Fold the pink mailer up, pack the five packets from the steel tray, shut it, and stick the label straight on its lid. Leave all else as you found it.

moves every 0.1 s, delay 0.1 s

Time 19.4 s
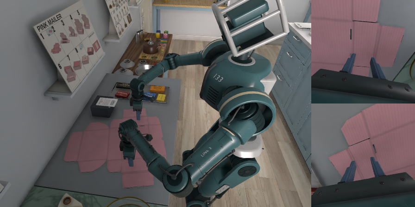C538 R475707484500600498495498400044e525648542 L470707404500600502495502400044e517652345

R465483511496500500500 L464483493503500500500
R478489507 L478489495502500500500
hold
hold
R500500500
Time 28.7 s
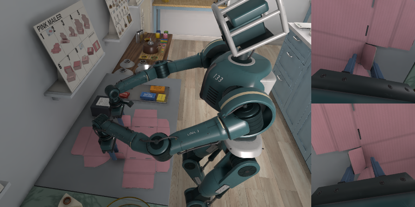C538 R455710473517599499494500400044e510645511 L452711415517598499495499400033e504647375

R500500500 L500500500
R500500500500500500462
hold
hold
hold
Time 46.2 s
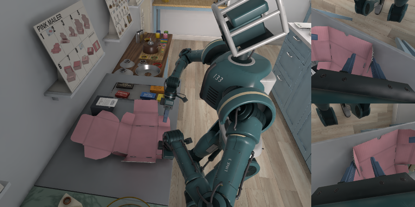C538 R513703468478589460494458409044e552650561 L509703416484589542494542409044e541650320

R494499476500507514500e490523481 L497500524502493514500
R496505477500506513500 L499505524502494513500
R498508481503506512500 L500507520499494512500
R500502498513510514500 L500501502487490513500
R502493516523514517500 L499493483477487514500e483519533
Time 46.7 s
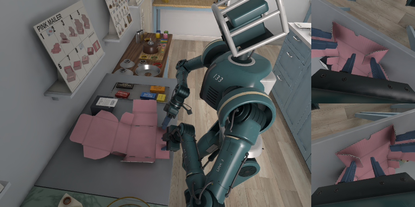C538 R511704457452583470492462408044e547664550 L509704427458583537496538408044e539664331

R503497523519509520500 L499497476482491520500e493506513
R502506523511501521500 L499507476493499527500e515498487
R500515525513497518500 L501515479492502526500e520502486
R495520526519498513500 L500518481484501521500
R494516519516500508500 L499513488485500513500
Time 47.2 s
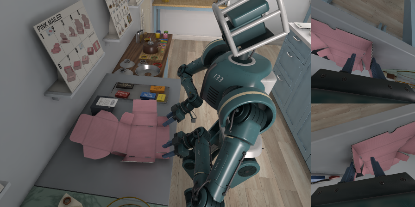C538 R512707470424565499493490401044e549670545 L509707415424564511494511401044e541668335

R497507508507500503500
hold
L499500500
hold
R500500500500500500484 L499500500500500500460
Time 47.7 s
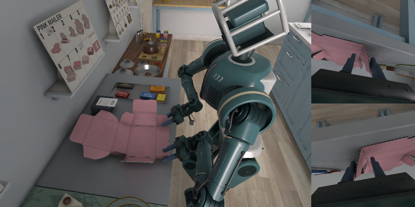C538 R510710473421562505493500400044e550670545 L509710413419559505494500400044e542671337

L500500500500500500460
L500500500500500500462
hold
hold
hold
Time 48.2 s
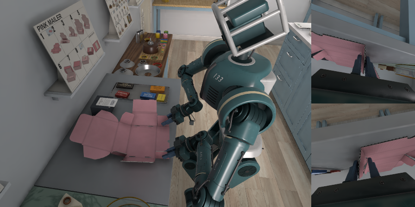C538 R510710473421562505493500400028e550670545 L509710413419559505494500400007e542671337

hold
hold
hold
R492496502 L497498502499500492500
R480490506e490488507 L495494506498500482500
R475489507e489485509 L494493506498500476500
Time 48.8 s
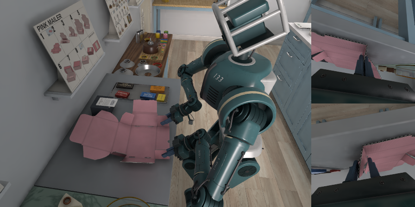C538 R508708474421562506493500400028e549670546 L508709414425566504494500400002e541670337

R476491506e492487507 L493493504498501474500
R477495505e493490505 L493494501499501474500
R476498503 L493497501499501474500
R477498502500499502500 L492498501498501473500e481488507
R480495501500499505500 L492499501498500473500e481488509
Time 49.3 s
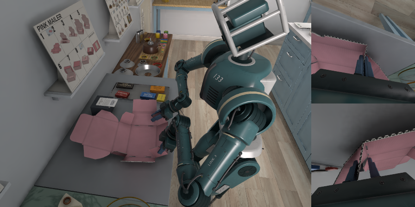C538 R494705477421561505493500400028e545663548 L504705415463593502494499400002e531665340

R481494502500500505500 L492500501499500474500
R482495501 L491501500499500474500
R481497496 L491501500498500474500
R481500490 L492503500498500474500e481490516
R481501487 L492504500498500474500e478483516
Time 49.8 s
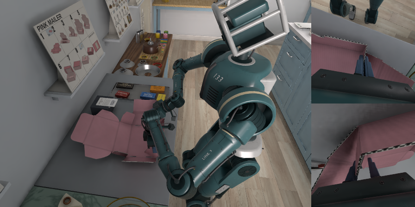C538 R484703476418557505494500400028e542662548 L499704416512599499494500400002e521661347

R482503486 L492506500498500474500e478482519
R482505491 L492507500498500475500e480484523
R483507499 L493509500497500476500e482487527
R488509504 L495507499498500483500e487492522
R496511507 L498505499
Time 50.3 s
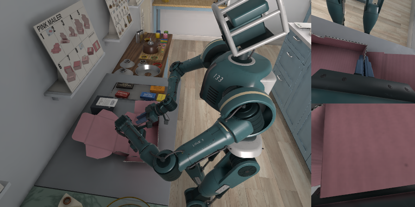C538 R474705472418557505494500400028e536663542 L494706416557582497494501400002e510652359

R500508506
R501506504
hold
hold
hold
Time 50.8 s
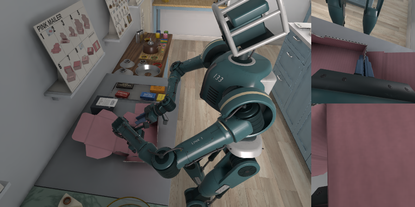C538 R473707473419558505493500400028e537663542 L494707416559581497494501400002e509651361

R501504502500499501538 L501503499499500501536
hold
hold
R500504502500500501500
hold
hold
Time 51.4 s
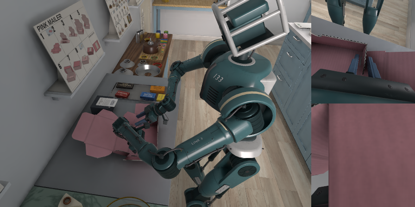C538 R474707474419558505494500400059e537663543 L494707416559581497494500400030e509651361

L499500500
L489489500e493488504
L476474500500500501500e485469507
R500502503500503503500 L465475497500500507500e486465504
R500500506501507506500 L457487492500499513500
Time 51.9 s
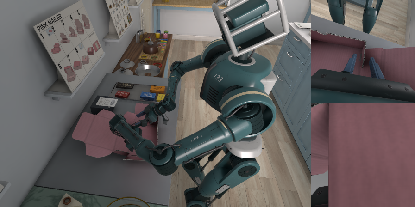C538 R474707474419558505494500400066e537663543 L489702416558581497494500400038e506645363

R500501506501507506500 L455497490501499515500
L454503492501499514500
R501504502 L458509502500499509500
R501504501 L464516515
L474515517
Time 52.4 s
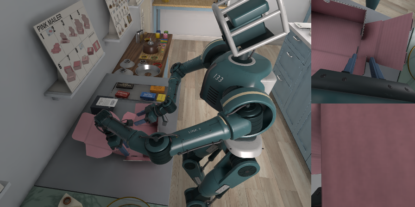C538 R473706476416554512486500401066e537665541 L466700413538592499496500400038e502638368

L488508509
R501504501500500501500 L497503502
L500502500500500501500
L500501501
hold
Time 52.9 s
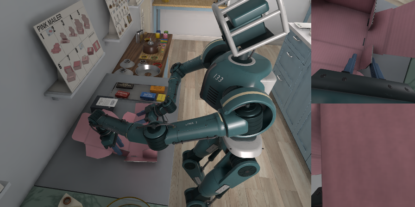C538 R473706475417554512486500401066e537665541 L459704417538593498496500400038e501638381

hold
L500500500500500500462
hold
hold
hold
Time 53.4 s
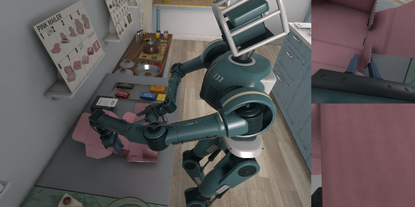C538 R473706475417554512486500401066e537665541 L459704417537593498496500400025e501638380

hold
hold
hold
hold
L500501499500500501500
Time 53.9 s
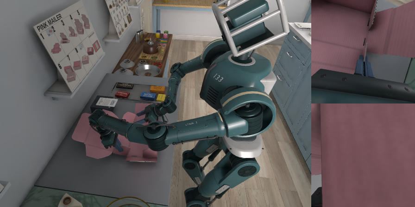C538 R473706476417554512486500401066e537665541 L459704418537593499496500400002e501638380

L502500500500500507500
L505499500500500513500
L507498500500500517500e505493459
L509499500500500519500e507493461
L510499499501500521500
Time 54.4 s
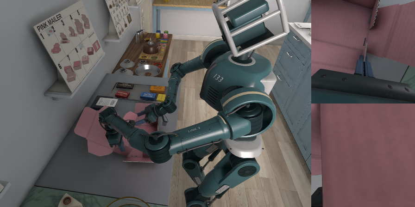C538 R473706475417554512486500401066e537665541 L461703418517599499496500400002e502637367

L511500499501500522500
L511501499501500521500
L510502499501500521500
L508502500501501517500
L504502500500500509500
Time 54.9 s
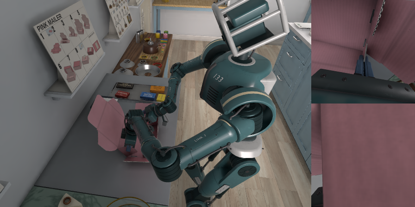C538 R473706475417554512486500401066e537665541 L467703417475597501496500400002e508637350

L501501501500500502500
hold
hold
R501506499500496499460e499496503 L503502500500500506500
R501507496500492497460 L505503500501500512500
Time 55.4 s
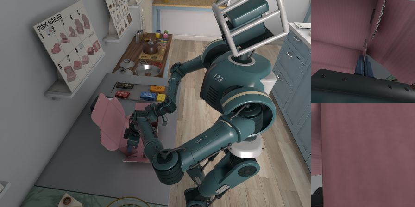C538 R473706475417554511486500401066e537665541 L468703417470595501496500400002e509637348

R502509495500491495460 L507504500501500516500
R502510495499492493460 L507504500501500517500
R503512497499494491465 L507505500501500517500e506509495
R503512500500498490500 L506505500501500517500
R503512502500501489500 L506505501501500517500
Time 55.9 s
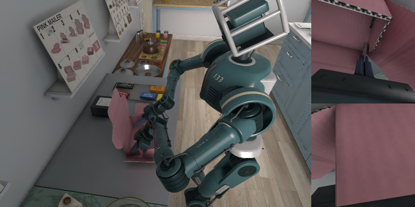C538 R474709473425566500499500400023e536661544 L472705417442581502496500400002e512642344

R502511503500503490500 L505505501501501515500
R501509503 L503503501501501508500
R500505501500501499500
L500500501
hold
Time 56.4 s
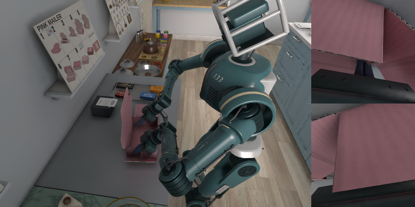C538 R475712473434575503496500400010e534660543 L474707417429570503496500400002e515647344

R500504500500500501490
hold
hold
R500504498
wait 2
L499500501501501501514
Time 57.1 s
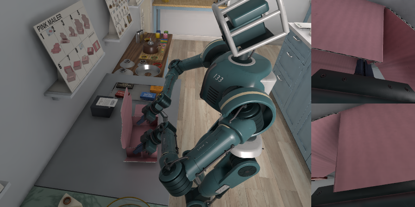C538 R475712474434575504495500400002e534660543 L474706417429570502496500400002e515647344

L499500501501501501513
L500501500
L500501500500500500500
L501493500499500494500
L503480499499500484500
